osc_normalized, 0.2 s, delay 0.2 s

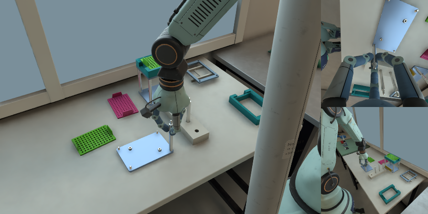R 243 276 98, 1 0 -100, 100 4 1, 6, tips 0 -11 146, 9 6 146, -10 5 146. Base. Camera -291 432 634, 75 -18 -64, -25 -97 -2

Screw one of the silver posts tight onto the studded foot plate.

[0.000, 0.000, 0.000, 0.010, -0.006, -0.707, 1.00, 0.000, 0.000, 0.000, 0.000, 0.000, 0.000, 0.000, 0.000, 0.000, 0.000, 0.000, 0.000]
